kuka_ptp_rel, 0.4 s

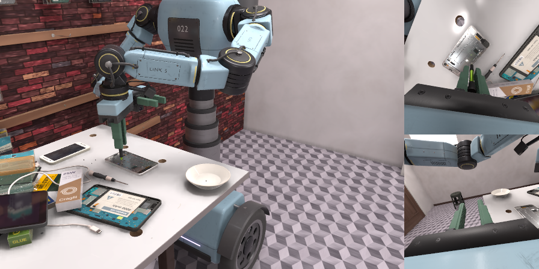R joints 27 31 -54 113 -66 36 -70, 325 69 119, -5 100 0, 100 5 -1, 28. L joints 72 21 -68 74 70 -99 -15, 536 129 75, -1 0 -100, 89 46 -1, 14. Torso joints 193. Camera 1041 751 427, -75 -54 -39, -58 81 0

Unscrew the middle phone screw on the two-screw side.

R: GRIP(28.5)
L: PTP_REL {A1 -2.59, A2 -1.48, A3 4.72, A4 -0.24, A5 -4.01, A6 -2.79, A7 39.92}
L: GRIP(0.0)
